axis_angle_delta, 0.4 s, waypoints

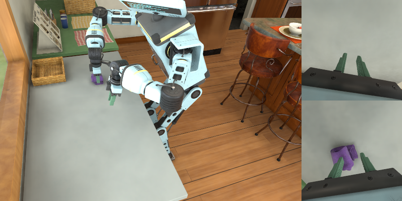R 472 -84 851, -3 -19 -98, 12 97 -19, 51. L 453 266 940, 26 -1 -97, 3 100 0, 30. Base. Camera 596 1180 1741, -28 -70 -65, -94 33 5

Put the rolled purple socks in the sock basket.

right position: 0.0 -1.2 1.0; rotation: 0.98 -0.11 -0.15 7.4; gripper: 5.4
left position: 0.0 0.0 0.0
base: 0.0 0.0 0.0
